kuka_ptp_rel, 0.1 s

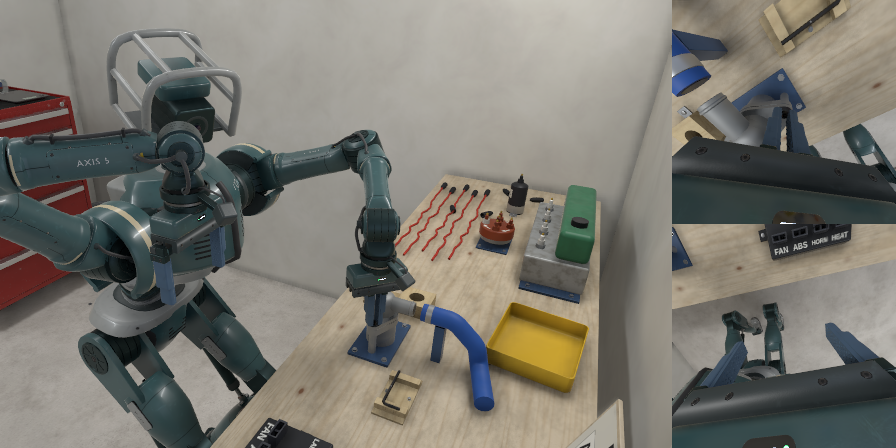R joints 8 132 28 122 144 -93 41, 269 -265 1060, 0 0 -100, 0 -100 0, 110. L joints 111 11 -108 82 -68 80 19, 479 5 872, 1 0 -100, -73 -68 -1, 9. Torso joints 248. Base. Camera 735 -789 1480, -36 83 -43, 91 41 3

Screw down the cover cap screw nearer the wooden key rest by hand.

L: PTP_REL {A1 -0.94, A2 0.19, A3 1.32, A4 -0.03, A5 -1.15, A6 0.94, A7 -11.76}
L: GRIP(0.0)
